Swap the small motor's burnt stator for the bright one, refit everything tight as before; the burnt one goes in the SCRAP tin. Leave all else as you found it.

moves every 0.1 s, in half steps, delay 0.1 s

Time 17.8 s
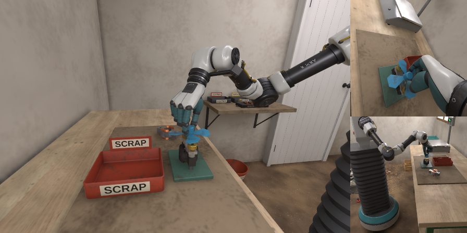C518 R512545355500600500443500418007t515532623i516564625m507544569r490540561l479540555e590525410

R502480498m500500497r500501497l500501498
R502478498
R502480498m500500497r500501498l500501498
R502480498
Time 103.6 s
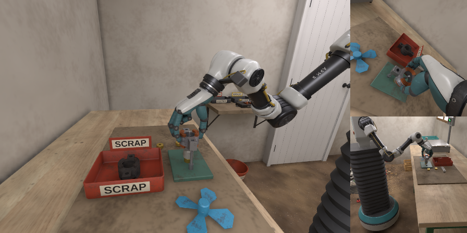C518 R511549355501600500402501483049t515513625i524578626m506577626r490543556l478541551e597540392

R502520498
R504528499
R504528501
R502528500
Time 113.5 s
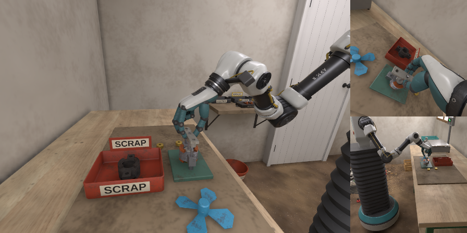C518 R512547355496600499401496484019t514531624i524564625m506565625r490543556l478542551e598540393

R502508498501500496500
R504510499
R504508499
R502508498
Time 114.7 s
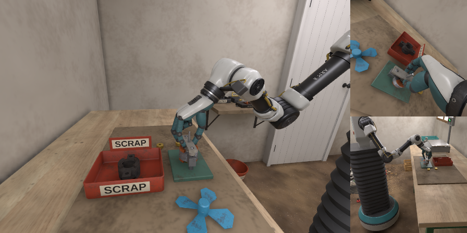C518 R512554355500600499401499484019t515531624i524564625m506565625r490543556l478542551e600542392

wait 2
Rt501512496i499493498m500494498
Rt500504499i500498499m500498499
Rt500499500i500501500m500501500
R502492498t500497500i500503500m500503500
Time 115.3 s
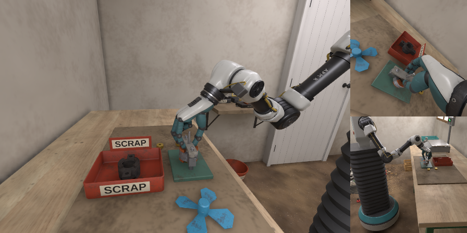C518 R512555355499600499401499484021t515530624i524565625m507566625r490543556l478542551e601542392

R502472498t500495500i500505500m500505500
R502448498t500493500i500506500m500506500r500500503l500499502
R502430498i500504500m500504500r500499504l501498505
R500428502500500502500r500498507l500499504
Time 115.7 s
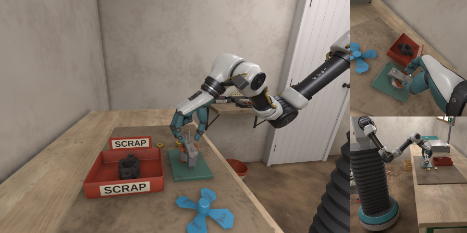C518 R512547355499600499401499484033t515523624i524572625m507572625r490542558l478540554e597539392

R492446513500500508500r500499504
R478474529501500516500t500500501r500501503l500500502
R462510550501500527500m500500501r500500502
R449534568502500535500r500500502
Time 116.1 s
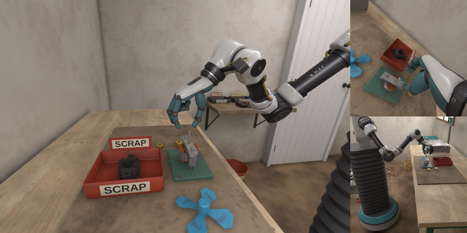C518 R507541361489599500402489484035t515522624i524572625m507572625r490542563l478540557e596536400

R443550577503500539500l500500502
R441554574502500541500r500500502
R452546560501500537500r500499501l501500501
R463536544501500529500r500499501
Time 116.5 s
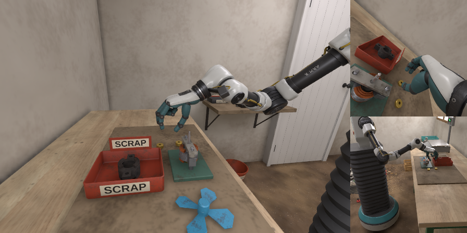C518 R494552375464593501408465483034t515522625i524572625m507572626r490541566l478540559e604534415

R481520523501500516500l501499501
hold
R500498500
hold
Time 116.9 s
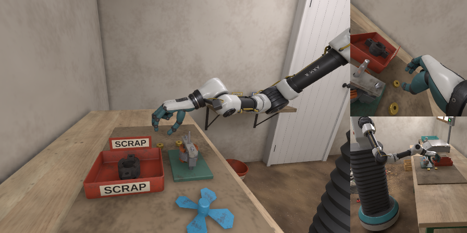C518 R491554378457590501411458483034t515522625i524572625m507572626r490540566l479539560e605534416

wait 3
Rt500496501i499505502m499496498
Rt500486502i497516503m498483486
Rt500475500i495526500m499474469
Rt501472498i495526497m501478460
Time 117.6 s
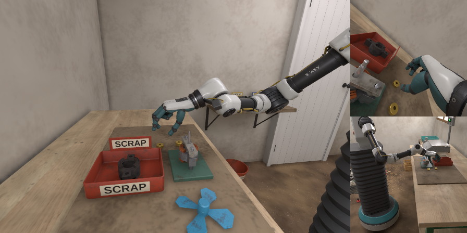C518 R491554378457591501411458483048t515508626i521589628m505553609r490540566l479539560e605534416

Rt501480497i494517496m501490470
Rm501498482
Rt500496499m500500492
Rm500500495
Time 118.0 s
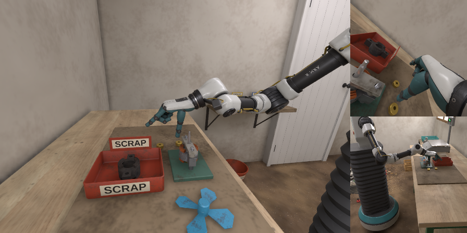C518 R491554378457591501411458483070t515488623i516604624m506543577r490540566l479539560e605534416

R500498498500500498500t500505501i500495501
R494502499500500490500t500511501i500488501
R488508500499502482500t500514501i500488501
R486512499498500477500t500512500i500492499
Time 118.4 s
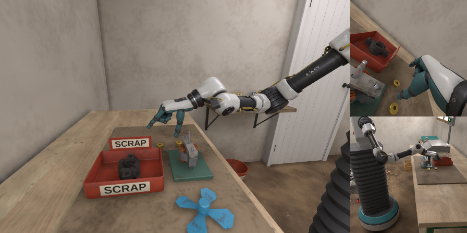C518 R490555379463593501408464484054t516499624i515592626m506543574r490540566l479539560e603534413

R488516498499500475500t499512500i499492499
R492516499499500475500t499512500i499490500
R494516499500500476500t500512500i500488500
R496516499500500476500t500511500i500489500
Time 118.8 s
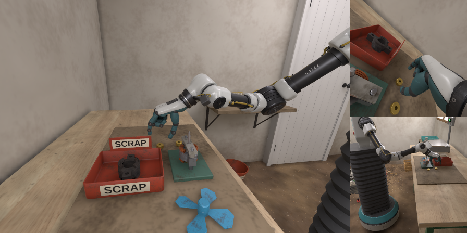C518 R488560378480598500403480484033t515514625i515580626m506543574r490540566l479539560e596533408

R496516499499500475500t501503500i501496500
R496518497499500475500i500496500
R496518499500500476500t500499500i500499500
R500528498501500484500t500507499i500491499m500500499r500500499l500500499
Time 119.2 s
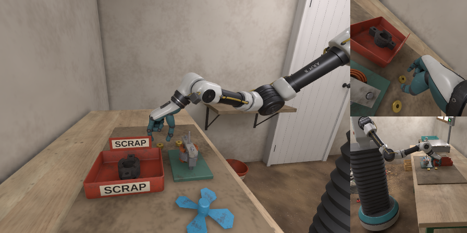C518 R487564378497600500401497484026t515517625i515574626m506543574r490540566l479539560e590531401

R502534498t500503500i500499500m500501500r500500501l501500500
R504524499t500506499i500494499r500500499l500500499
R502506500t500499500i500503500m500500501r500500501l500500501
hold
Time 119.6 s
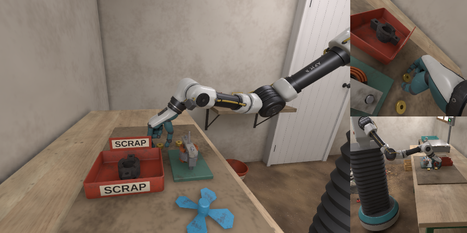C518 R487569378500600500401500484019t515523624i515570625m506544574r490540566l479539559e590532398

hold
hold
R504496499500502500500t500511500i500489500r500500499
R504496501500504500500
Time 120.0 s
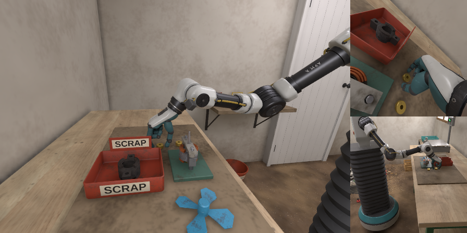C518 R487569378500600500401500484019t515523624i515571625m506543574r490540567l479539560e590532398

R504498501500502500500t499511500i500489500
R502496500500498500500t500502499i500497499m500500499l500500499
Rt500507498i501492497m500500497r500500497l500500497
R502496498t501512496i502488495l501500497
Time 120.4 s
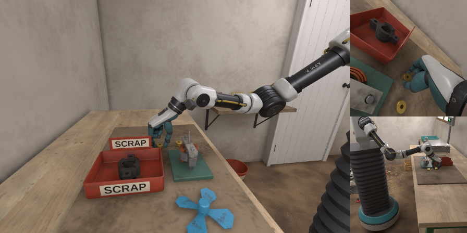C518 R488570379500600500401500484011t515528624i515564625m506544573r490540565l478539559e590531398

R502484498m500500497r500500497
R504472499500496502500t502515496i502487496m500500497r500500497l501501497
R504456499500484502500m500500497
R507450497500470500500m500500497r500500497l500500498
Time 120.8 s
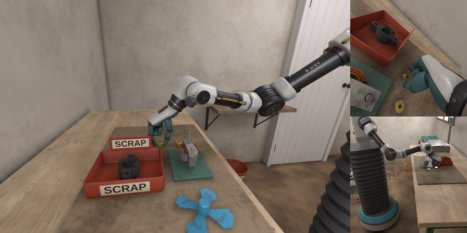C518 R488566378500600500402500480010t515529624i515564625m506544569r490540561l479540555e589530400

R509442494500460500500m500500497r500500497l500500498
R516446491500458500500
R521448488500458500500t501513496m500500497r500501498l500501498
R525452484500460500500
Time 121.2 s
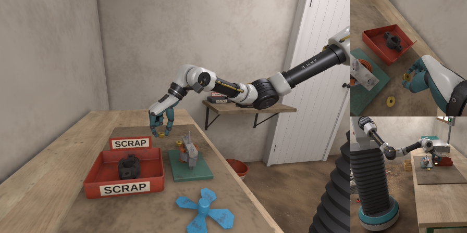C518 R490556377500600500411500454009t516529624i515564625m506544566r490540558l479540553e587525407

R528454483498460500500
R532458482498460500500m500501498r499501499l500501499
R534460480500458498500
R535464478500458500500
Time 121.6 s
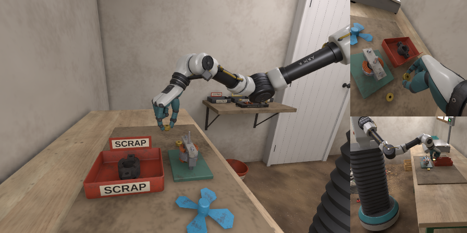C518 R496548373500600500428500431010t516529624i515564625m506545563r490541557l478541552e587520412

R537466474500458500500r500501499
R539472475500460500500
R542476473500460498500
R542480473498460498500
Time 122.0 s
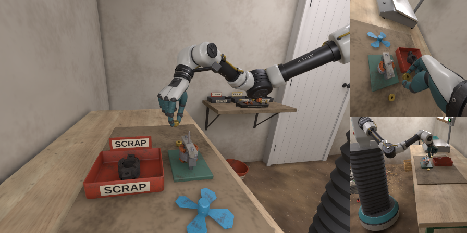C518 R503542369499600500451500413010t516529624i515564625m506545563r490542556l478542551e586517415

R539492475498460500500
R535506478500464500500
R523522486500478500500
R512528492
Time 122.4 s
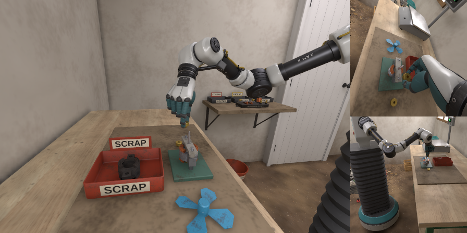C518 R510544364499600500472500404010t516529624i515564625m506545563r490542556l478542551e586517414

R504522499
R502508500
R502500500
hold
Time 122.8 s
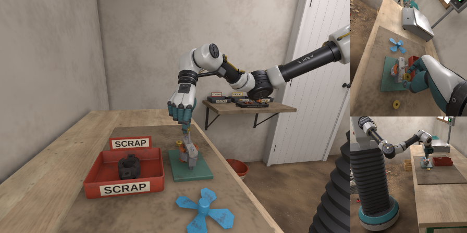C518 R510547365500600500473499404010t516529624i515564625m506545563r490542556l478542551e587518414

hold
R502496498
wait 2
R502498498
R502500498
R502502498
